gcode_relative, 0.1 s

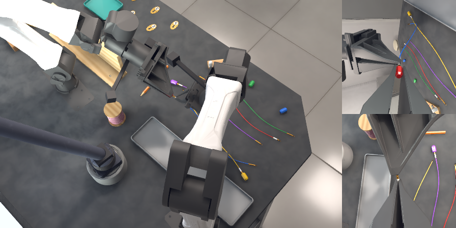R 232 -36 148, -20 50 -84, 92 38 0, 2. L 220 -7 152, 36 -85 -39, 2 43 -90, 11. Camera -44 -473 1073, 22 40 -89, 77 -64 -9

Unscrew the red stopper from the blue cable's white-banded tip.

T1 G91 G1 X0.0 Y0.0 Z0.0 A0.0 B0.0 C0.0 S0.0
T2 G91 G1 X0.0 Y0.0 Z0.0 A-3.9 B10.5 C4.5 S8.1
